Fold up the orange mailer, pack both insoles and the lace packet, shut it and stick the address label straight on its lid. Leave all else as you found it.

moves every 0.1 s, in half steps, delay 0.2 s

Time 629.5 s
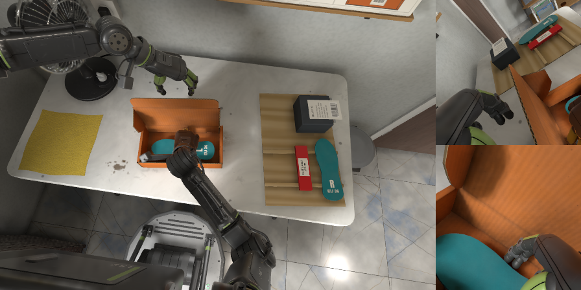C570 R472696314493600500502500600070t515504624i524589625m506589625r490543556l478542551e524658231 L473644342499600500400499491062t515492624i524414625m506414626r490460566l479460560e386577306

R501504498
hold
hold
hold
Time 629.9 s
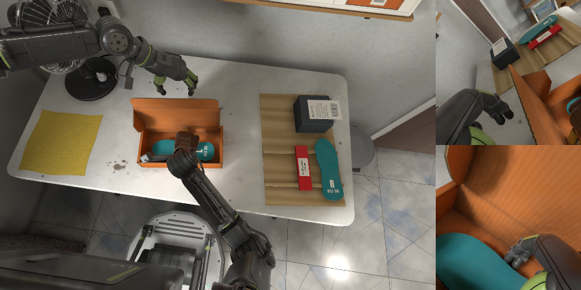C570 R473698314493600500502500600070t516504624i524589625m506589625r490543556l478542551e524658230 L473644342499600500400499491062t515492624i524414625m506414626r490460566l479460560e386577306

hold
R499496498
hold
R499496498t500513500
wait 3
Rt500506500i500496500m500497500
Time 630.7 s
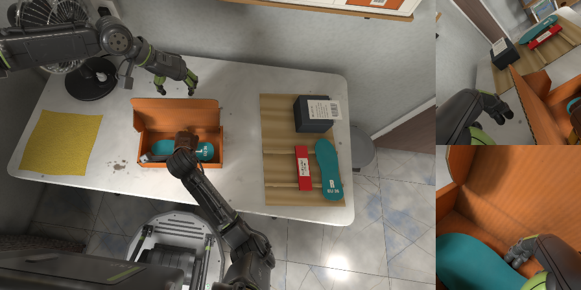C570 R472697314493600500502500600070t516504624i524589625m506589625r490543556l478542551e523658230 L473644342499600500400499491062t515492624i524414625m506414626r490460566l479460560e386577306

Rt501500500i500500501m500499500
Rt500498500i500502500m500502500
Rt500496500i500504500m500505500
Rt499494500i500507499m500507500r500499502l500499501
Rt499496500i500506500r500498506l501497503
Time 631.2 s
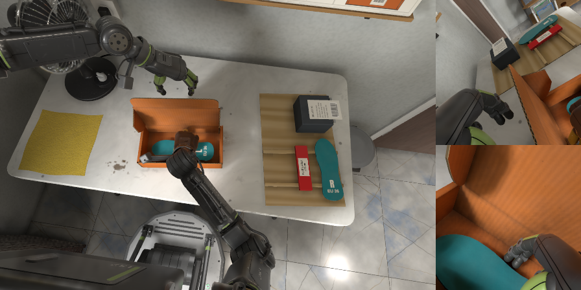C570 R472697314493600500502500600075t516501624i524591625m506591625r490543556l478542551e524658230 L473644342499600500400499491062t515492624i524414625m506414626r490460566l479460560e386577306

Ri500503500r500499505l500499504
Rr500499503l500499503
R501484498r500500502l501499505
R501464498r500500502e507494512
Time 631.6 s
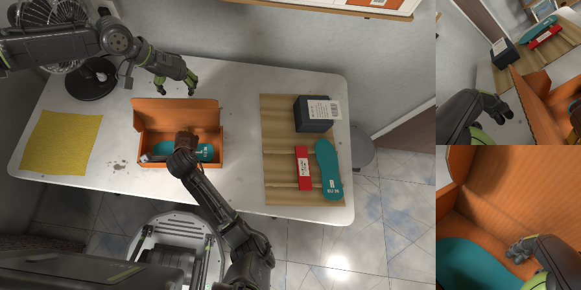C570 R472697314493600500502500600084t515497624i524596625m506596625r490541561l478540554e523658230 L473644342499600500400499491062t515492624i524414625m506414626r490460566l479460560e386577306

R501440498r500500502l501499504e507492519
R503418497500502500500r500500502e504492524
R519422482500508500500r500500502
R545446462502518501500r500500502
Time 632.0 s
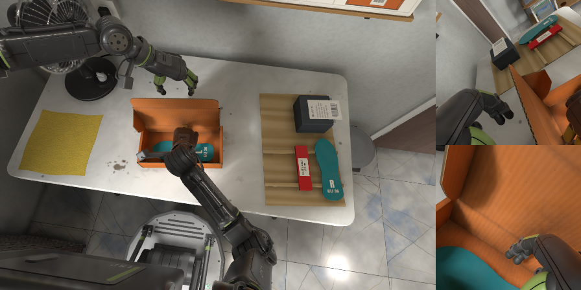C570 R473685314493600501503500600084t515497624i524596625m506596625r490541563l479539559e525657234 L473644342499600500400499491062t515492624i524414625m506414626r490460566l479460560e386577306

R570472448502526501500r500500502
R587488445504532501500
R598496450504536501500
R602498459502538501500e544488437
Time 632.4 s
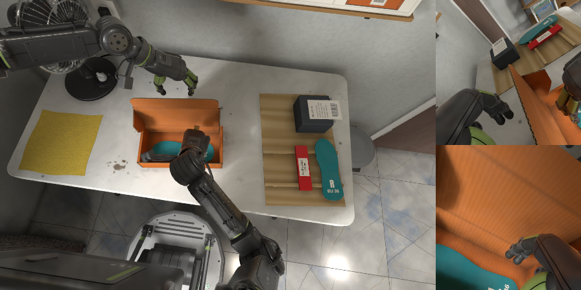C570 R487677305492600504522497598084t515497624i524596625m506596625r490541566l479539559e531657223 L473644342499600500400499491062t515492624i524414625m506414626r490460566l479460560e386577306

R604498468502538501500e543484447
R606496474502538501500e536484452
R605498480500538500500e529484460
R605500487500540500500e524484471
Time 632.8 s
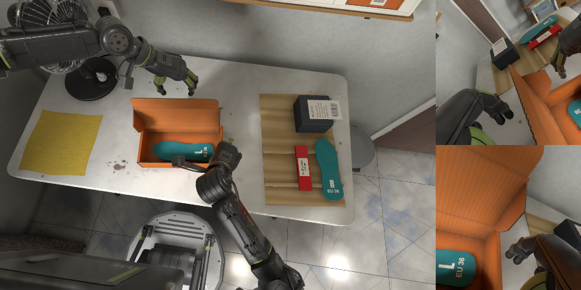C570 R510677298493599509549496587084t515497624i524596625m506596625r490541566l479539559e541654210 L473644342499600500400499491062t515492624i524414625m506414626r490460566l479460560e386577306

R605500493500540500500e520488478
R606502497500538500500e518490488
R607502502500538500500e516490496
R607502504500538500500e511492505
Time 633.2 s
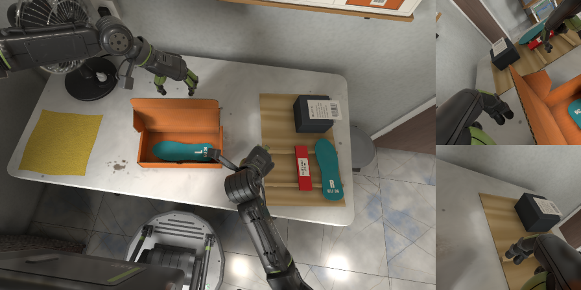C570 R534677296495599510572496569084t515497624i524596625m506596625r490541566l479539559e546651205 L473644342499600500400499491062t515492624i524414625m506414626r490460566l479460560e386577306

R607504504498538499500e509494513
R604506505498538499500e509496519
R606506506498538499500e510496525
R607508504498538499500e511496530
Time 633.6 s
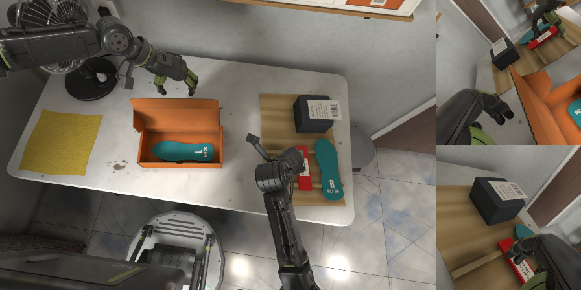C570 R558679298498599511589497545084t515497624i524596625m506596625r490541566l479539559e548649207 L474644342499600500400499491062t515492624i524414625m506414626r490460566l479460560e386577306

R607508502498538501500e512492534
R606510499498538501500e513490539
R607510495496538501500
R605512493496536501500
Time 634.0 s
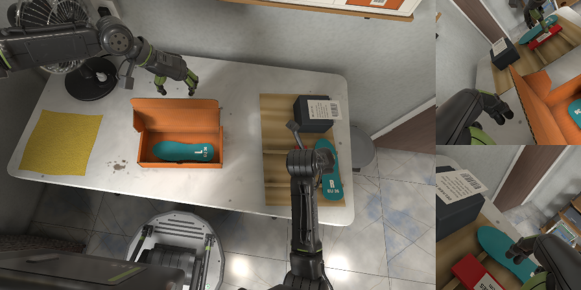C570 R583681298499600509599500517084t515497624i524596625m506596625r490541566l479539559e551648214 L474644342499600500400499491062t515492624i524414625m506414626r490460566l479460560e386577306

R581508493498526499500
R536502495501512498500
hold
hold
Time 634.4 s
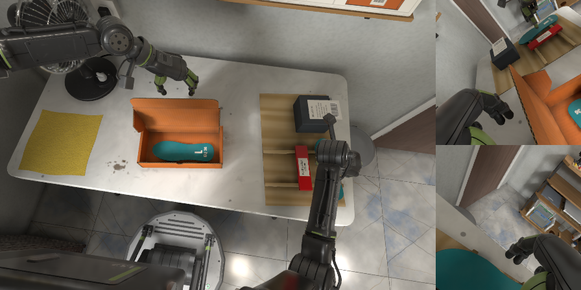C570 R600684297499600507600501498084t515497624i524596625m506596625r490541566l479539559e553646220 L474644342499600500400499491062t515492624i524414625m506414626r490460566l479460560e386577306

hold
hold
hold
hold
hold
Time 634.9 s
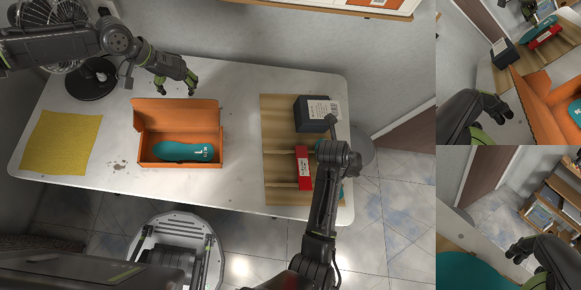C570 R599684297500600507600500498084t515497624i524596625m506596625r490541566l479539559e553646220 L474644342499600500400499491062t515492624i524414625m506414626r490460566l479460560e386577306

R498516499t500501500i500499500m500499500
R502534499
R504542499500498500500
R502538499
R501526498
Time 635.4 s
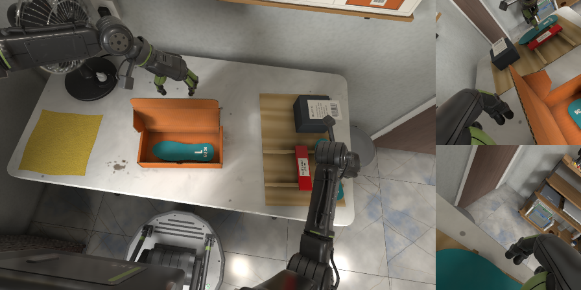C570 R600689297500600507600500498082t515498624i524595625m506595625r490541566l479539559e552647220 L474644342499600500400499491062t515492624i524414625m506414626r490460566l479460560e386577306

R499514498
R499510498
R499510498
hold
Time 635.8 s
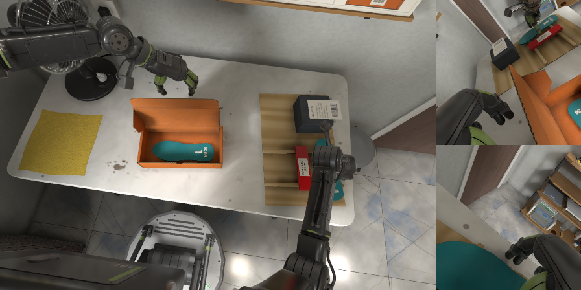C570 R601695297500600507600500499082t515498624i524595625m506595625r490541566l479539559e550648220 L474644342499600500400499491062t515492624i524414625m506414626r490460566l479460560e386577306

R498498499
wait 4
R499496498
hold
hold
hold
Rt500512500i500487500m500488500
hold
Rt500512500i500488500m500488500
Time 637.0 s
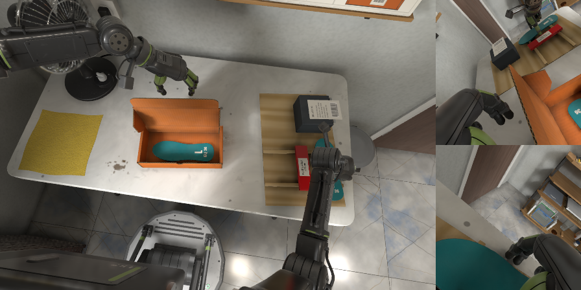C570 R601696297500600507600500499082t515499624i524595625m506595625r490541566l479539559e550648220 L474644342499600500400499491062t515492624i524414625m506414626r490460566l479460560e386577306

Rt500503500i499500500m500501500
Rt500509501i499499501m500500499r500500499l500501499
Rt501514500i499497500m500498499r500500497l501500497
Ri500494500m500495499
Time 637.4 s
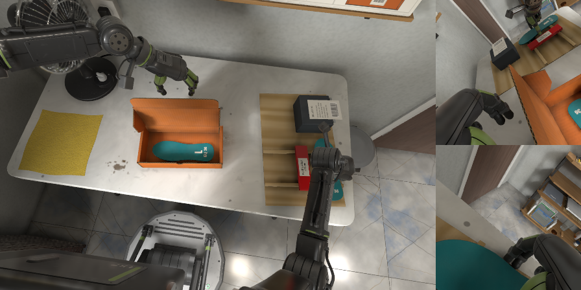C570 R601696297500600507600500499072t515502624i523589625m506589625r490541566l479539559e550648220 L474644342499600500400499491062t515492624i524414625m506414626r490460566l479460560e386577306

Rt501512500i500493500m500493500r500500497l501501497
Ri500492500r500500497l501501497
hold
Rr500500497l500500498
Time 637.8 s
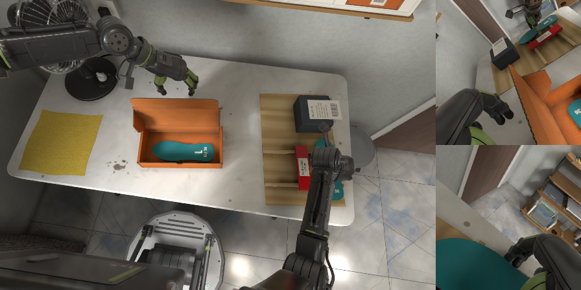C570 R601696297500600507600500499070t515504624i524590625m506589625r490541562l479540556e550648220 L474644342499600500400499491062t515492624i524414625m506414626r490460566l479460560e386577306

hold
Ri499494500r500501497l500500498
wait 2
R495464497500498500500r500501498l500501499e513490497
R486430496500494500500e522486489
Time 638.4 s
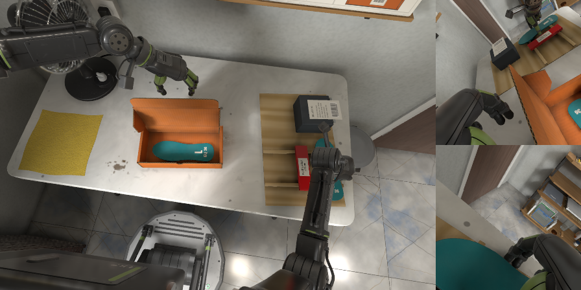C570 R601696297500600507600500499070t515504624i523589625m506589625r490541558l479540552e550648220 L474644342499600500400499491062t515492624i524414625m506414626r490460566l479460560e386577306

R469416492501486502500
R447420488501476504500
R426428489501470502500t500512500r499501499l500501499
R411442491503466503500
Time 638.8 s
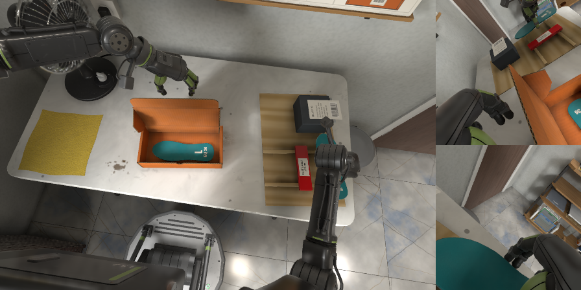C570 R594680296498600508600501510070t515504624i523589625m506589625r490542556l478541552e554645215 L474644342499600500400499491062t515492624i524414625m506414626r490460566l479460560e386577306

R402456495503464505500
R397470497501464504500e497502479
R391480496501464502500e494504482
R391486496501466502500e489506487
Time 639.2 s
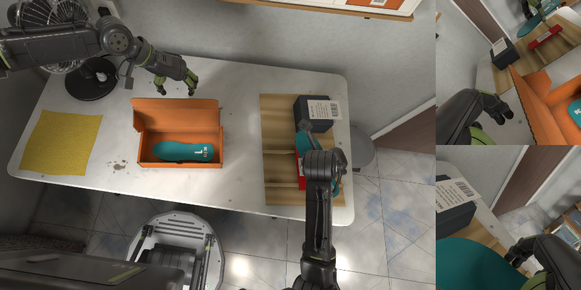C570 R573671295493599508593503535070t515504624i523589625m506589625r489543556l478542551e554646208 L473644342499600500400499491062t515492624i524414625m506414626r490460566l479460560e386577306

R389492497501466502500e486510492
R391494498501468502500e484512498
R391498496501468502500e483512502
R394498494502468501500
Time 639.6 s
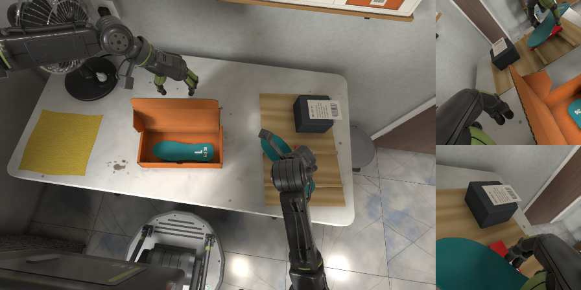C570 R549669294490599507581504558070t515504624i523589625m506589625r489543556l478542551e551648206 L474644342499600500400499491062t515492624i524414625m506414626r490460566l479460560e386577306

R391500496502468501500
R391500496500466500500
R393500498501466498500
R394500503502466499500
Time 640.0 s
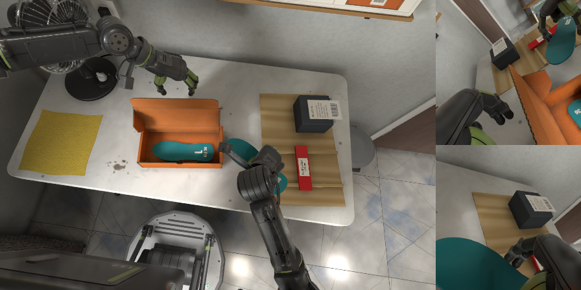C570 R526669293488599505564504577070t515504624i523589625m506589625r489543556l478542551e546651208 L474644342499600500400499491062t515492624i524414625m506414626r490460566l479460560e386577306

R391500506502466501500
R394500511501466498500e469516548
R395500522501464496500
R398502533501462496500
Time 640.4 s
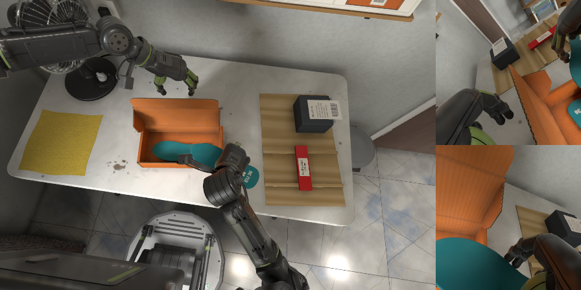C570 R502670295489599503542502591070t515504624i523589625m506589625r489543556l478542551e539655216 L473644342499600500400499491062t515492624i524414625m506414626r490460566l479460560e386577306

R405506545501464498500
R412508557501464498500
R424510569503466497500
R437512572503472497500
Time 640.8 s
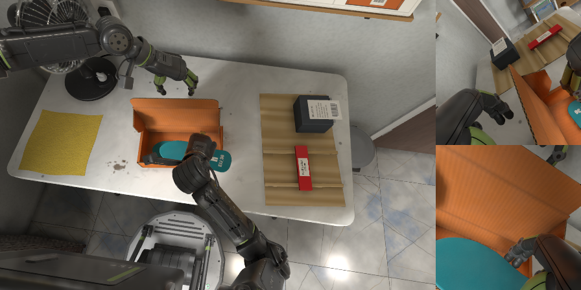C570 R481672305492600500515501599070t515504624i523589625m506589625r489543556l478542551e529657230 L473644342499600500400499491062t515492624i524414625m506414626r490460566l479460560e386577306

R465508547502484501500
hold
R501498498i501494500m499494499
R503498497500500500500
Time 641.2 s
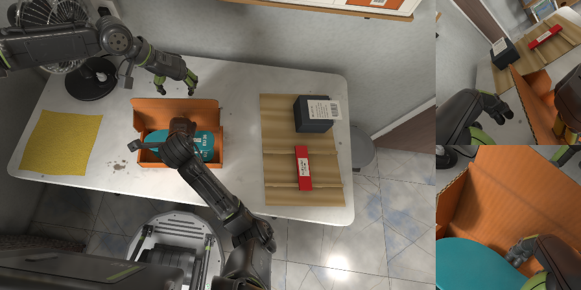C570 R472674315493600500501500600070t515504624i523589625m506589625r489543556l478542551e525655239 L473644343499600500400499491062t515492624i524414625m506414626r490460566l479460560e386577306

hold
hold
hold
hold
